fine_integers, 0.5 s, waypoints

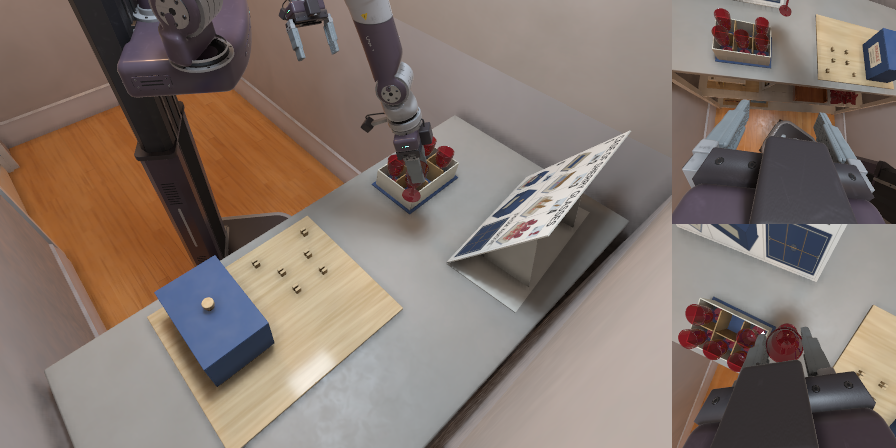R 509 -361 207, 35 -13 -93, -35 -94 0, 47. L 318 8 300, 22 -65 -73, -90 -43 11, 94. Base. Camera 226 -984 845, 9 61 -79, 99 -13 1
50928,-36106,20714,29715,-5367,5722,4719,31753,831,30047,21863,-13146,7683,9400,0,0,0

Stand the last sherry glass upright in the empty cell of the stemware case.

59605,-23285,20787,30519,-2432,5933,4231,31777,893,30049,21850,-13146,7701,9400,0,-7,4
